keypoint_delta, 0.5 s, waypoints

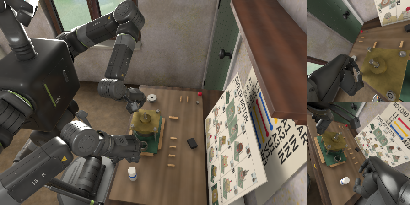R -103 580 334, 0 100 0, 89 1 45, 9, tips 17 30 106, 18 65 108, 6 43 74, -10 40 66, -21 39 59. L -96 640 604, -8 99 8, -69 0 -72, 2, tips 18 -33 106, 18 -58 108, 6 -43 67, -10 -40 60, -21 -39 54. Base. Camera 744, -2 70 71, 100 3 0

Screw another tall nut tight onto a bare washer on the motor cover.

R500500500496500498504500502t500500500i501501500m500500500r500500500l500500500 L489501495528500530531500487t500493497i501508496m500500497r500499497l500499498 B500500500
